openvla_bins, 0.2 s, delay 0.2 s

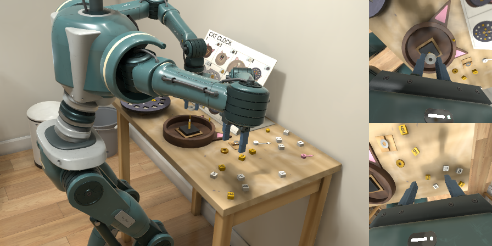R 150 59 1247, -4 88 48, 52 43 -74, 69. L 26 -61 1442, -5 88 47, 97 16 -19, 27. Base. Camera 1519, 4 -88 -47

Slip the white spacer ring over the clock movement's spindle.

128 128 128 128 128 128 160 126 133 125 128 127 130 42 128 128 128
